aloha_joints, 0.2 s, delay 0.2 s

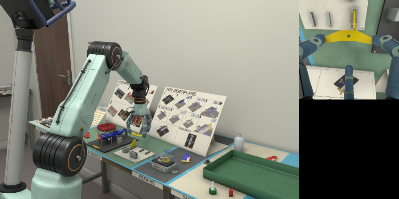R joints -21 25 85 -5 59 -37, 494 191 81, 0 -1 -100, 49 87 -1, 89, tips 0 -56 146, 46 28 147, -42 24 146. Torso joints 149. Base. Camera -395 -713 518, 71 67 -21, 68 -73 -2
[-0.373, 0.435, 1.488, -0.093, 1.037, -0.642, 0.63, 0.000, -0.056, 0.146, 0.046, 0.028, 0.147, -0.042, 0.024, 0.146, 0.149, 0.000, 0.000, 0.000]

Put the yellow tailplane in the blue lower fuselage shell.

[-0.491, 0.609, 1.169, -0.101, 1.183, -0.551, 0.50, 0.000, -0.049, 0.146, 0.038, 0.019, 0.147, -0.037, 0.022, 0.146, 0.149, 0.000, 0.000, 0.000]
